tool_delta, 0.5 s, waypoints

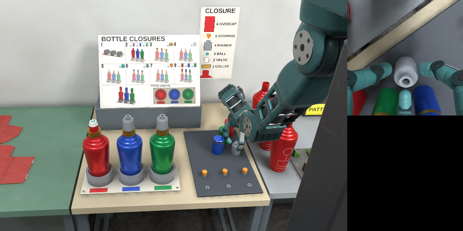R 267 785 1034, 0 100 0, -86 0 -51, 43, tips 0 -30 152, 26 15 153, -26 15 153. Base. Camera 839, 1 54 84, 100 -2 0

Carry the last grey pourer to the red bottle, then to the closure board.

R500500511500500500474t500506500i494497499m506496499 B500500500
